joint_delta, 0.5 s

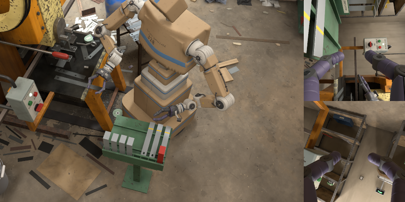R joints 50 28 -86 109 45 -64 -72, 533 -117 106, 90 12 -42, -28 90 -33, 42, tips 0 -30 146, 0 29 146. L joints 18 59 -95 113 71 4 -143, 374 277 77, 94 -35 0, 0 1 100, 32, tips 0 25 146, 0 -24 146. Torso joints 321. Base. Camera 1111 885 1655, -42 -37 -83, -71 70 5

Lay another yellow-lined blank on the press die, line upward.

R500500501500499500500500t500500500i500500500 L345352657343492551487501t500500500i500500500 B500500500
